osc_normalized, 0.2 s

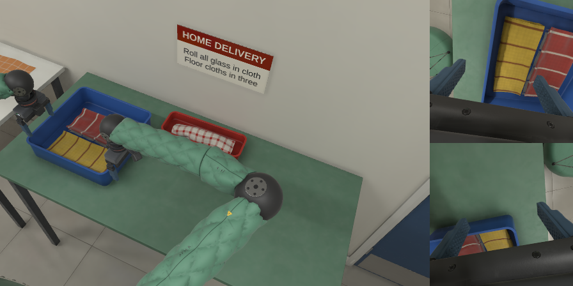R 638 72 1103, 5 -1 -100, -100 -5 -5, 104. L 630 458 1103, 5 1 -100, 100 4 5, 105. Camera 115 -472 2140, 58 24 -78, 47 -88 8

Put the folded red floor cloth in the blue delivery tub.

[-0.113, -0.264, 0.031, 0.008, 0.034, -0.013, -0.97, -0.091, -0.110, 0.027, -0.007, 0.030, 0.003, -0.98]
